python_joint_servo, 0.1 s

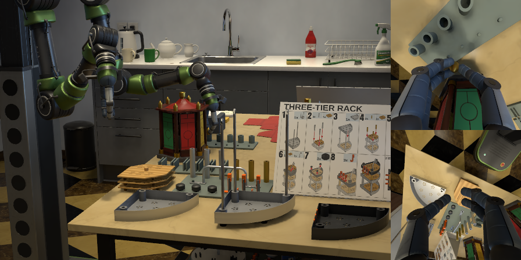R joints 22 2 136 -24 -104 -155, 404 -397 263, 0 0 -100, -49 87 0, 19, tips 0 -18 145, 12 18 147, -12 17 146. L joints 7 6 97 26 -79 132, 540 236 72, -6 5 -100, 75 -65 -7, 6, tips 0 12 144, 12 -12 146, -12 -10 146. Torso joints 686. Base. Camera 1209 -2120 639, -29 93 -22, 96 29 -2
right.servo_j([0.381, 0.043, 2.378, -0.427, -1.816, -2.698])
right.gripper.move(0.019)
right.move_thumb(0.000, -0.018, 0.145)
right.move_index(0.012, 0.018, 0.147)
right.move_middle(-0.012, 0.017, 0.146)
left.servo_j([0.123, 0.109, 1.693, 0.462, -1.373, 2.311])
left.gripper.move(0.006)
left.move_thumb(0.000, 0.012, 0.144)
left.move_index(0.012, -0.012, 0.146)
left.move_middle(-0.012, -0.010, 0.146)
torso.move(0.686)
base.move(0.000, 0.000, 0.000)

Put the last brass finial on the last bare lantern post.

right.move_middle(-0.012, 0.018, 0.146)
left.servo_j([0.104, 0.126, 1.745, 0.449, -1.427, 2.358])
left.gripper.move(0.000)
left.move_thumb(0.000, 0.006, 0.142)
left.move_index(0.012, -0.005, 0.143)
left.move_middle(-0.012, -0.005, 0.144)
